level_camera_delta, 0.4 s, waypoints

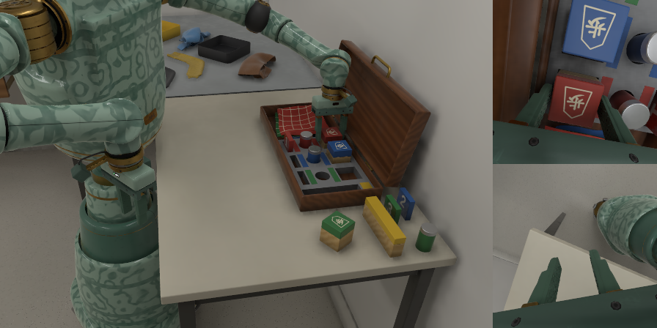R -217 593 697, 0 100 1, -75 -1 66, 40. L 259 682 1164, 2 99 -14, -98 0 -18, 62. Base. Camera 1537, 1 56 83, 100 -1 0

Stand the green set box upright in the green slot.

R500500501 L498479501 B500500500
